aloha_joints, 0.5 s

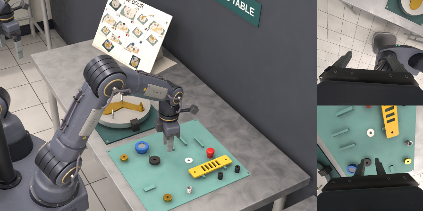R joints -4 21 -14 103 -18 55 29, 438 -293 92, 0 1 -100, -46 -89 -1, 29. L joints -30 -28 -13 107 -26 105 13, 218 312 309, 0 0 -100, 0 -100 0, 110. Torso joints 510. Base. Camera -436 -1137 1172, 56 57 -60, 72 -70 1
[-0.522, -0.483, -0.231, 1.868, -0.454, 1.837, 0.222, 1.00, -0.072, 0.369, -0.246, 1.795, -0.307, 0.954, 0.497, 0.27, 0.510, 0.000, 0.000, 0.000]

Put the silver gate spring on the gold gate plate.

[-0.522, -0.483, -0.231, 1.868, -0.455, 1.837, 0.222, 1.00, 0.241, 0.321, -0.280, 1.739, -0.274, 0.939, -0.091, 0.27, 0.510, 0.000, 0.000, 0.000]
